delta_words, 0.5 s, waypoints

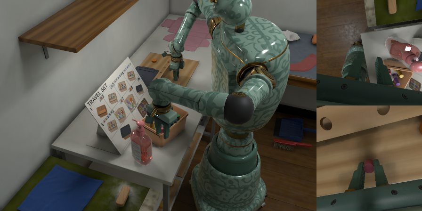R 91 1091 1611, 1 100 0, 37 0 93, 20. L 3 862 894, 2 100 0, -72 1 69, 28. Base. Camera 1898, -1 63 78, 100 2 0

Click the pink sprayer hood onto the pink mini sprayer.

R left 2 up 11 near 5 tipaway 0 close 20 L right 0 B500500500
